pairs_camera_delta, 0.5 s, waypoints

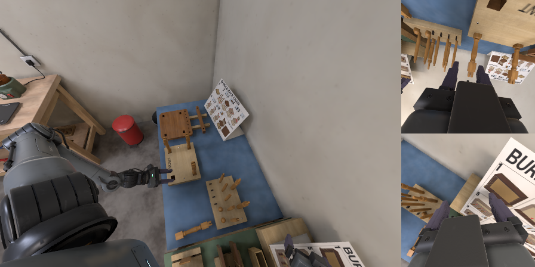R 352 395 470, 45 11 89, 81 38 -46, 94. L -169 238 785, 83 10 56, -27 -80 54, 44. Base. Head 46 57. Camera 977, 0 -54 -84

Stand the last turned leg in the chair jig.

R: position x=+0 y=+0 z=-1 | L: position x=+97 y=+141 z=-33 rotation rx=-9.1 ry=-25.7 rz=+14.7 | head pan=+0.1 tilt=+0.0
